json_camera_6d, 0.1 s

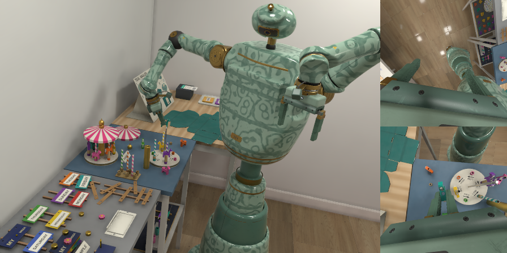R -137 -23 1878, 34 83 45, 12 43 -89, 13. L 328 7 1129, -10 90 42, -65 -38 66, 110. Base. Camera 948, 11 -90 -42
{"right": {"position": [-0.137, -0.023, 1.878], "rotation": [0.935, -0.352, -0.049, 0.116, 0.433, -0.894], "gripper": 0.013}, "left": {"position": [0.328, 0.007, 1.129], "rotation": [-0.755, 0.202, -0.624, -0.648, -0.382, 0.659], "gripper": 0.110}, "base": [0.000, 0.000, 0.000]}

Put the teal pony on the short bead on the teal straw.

{"right": {"position": [-0.145, -0.024, 1.859], "rotation": [0.940, -0.289, -0.184, -0.049, 0.419, -0.906], "gripper": 0.008}, "left": {"position": [0.328, 0.007, 1.129], "rotation": [-0.755, 0.203, -0.624, -0.647, -0.382, 0.659], "gripper": 0.110}, "base": [0.000, 0.000, 0.000]}
